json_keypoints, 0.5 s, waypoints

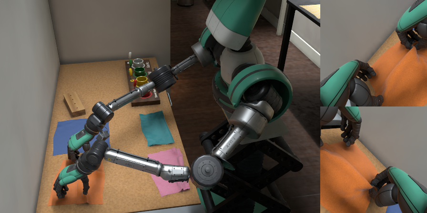R 659 65 817, 1 0 -100, 98 20 1, 0, tips 17 47 121, 22 59 126, 4 54 124, -12 51 122, -27 52 109. L 671 230 839, 0 0 -100, -96 29 0, 53, tips 15 -14 125, 21 -82 126, 4 -82 125, -13 -81 122, -28 -83 110. Base. Camera 497 1132 1763, -11 -82 -56, -99 14 -1
{"right": {"points": [658.1, 64.8, 937.1, 649.4, 62.6, 817.0, 669.0, 66.6, 817.1], "thumb": [17.4, 46.6, 120.9], "index": [22.2, 58.7, 126.2], "middle": [4.0, 53.7, 124.0], "ring": [-12.0, 50.7, 121.7], "little": [-27.4, 51.9, 109.1]}, "left": {"points": [671.4, 230.0, 959.2, 636.0, 240.6, 839.3, 706.1, 219.3, 839.1], "thumb": [15.1, -13.8, 124.6], "index": [21.2, -81.7, 125.6], "middle": [3.6, -82.4, 125.2], "ring": [-12.5, -81.3, 121.8], "little": [-27.8, -83.1, 109.6]}, "base": [0.0, 0.0, 0.000]}

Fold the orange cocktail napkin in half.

{"right": {"points": [660.0, 64.7, 945.1, 651.3, 62.5, 825.1, 670.9, 66.5, 825.2], "thumb": [17.3, 55.8, 116.8], "index": [20.6, 44.8, 121.1], "middle": [4.2, 50.9, 122.6], "little": [-27.3, 52.3, 109.1]}, "left": {"points": [673.2, 228.9, 943.0, 638.3, 239.3, 823.1, 707.5, 218.3, 822.9], "thumb": [15.2, -12.8, 124.6], "index": [21.2, -80.0, 125.6], "middle": [3.6, -81.1, 125.1], "ring": [-12.6, -81.4, 121.8], "little": [-27.9, -83.0, 109.5]}, "base": [-0.1, 0.0, 0.000]}
